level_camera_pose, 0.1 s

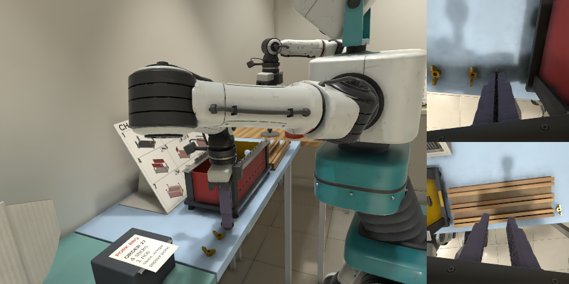R 206 239 1141, -5 100 5, 64 0 77, 30. L 3 406 643, 0 100 0, 23 0 97, 2. Base. Camera 1279, -2 29 96, 100 8 0
R552560535495600505564500577030 L501602411500600500523500597002 B500500500

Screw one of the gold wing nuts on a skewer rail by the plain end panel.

L501599411500600500524500597000
